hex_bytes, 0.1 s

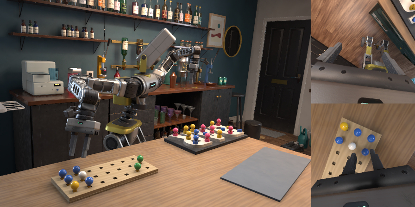R -256 374 866, -9 93 -37, -97 0 23, 37. L 266 190 1772, 0 100 0, -31 0 -95, 110. Base. Camera 473, 1 20 98, 100 -6 0

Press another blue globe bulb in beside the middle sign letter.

7EC806843800800800AA6800800800800800800000800800800
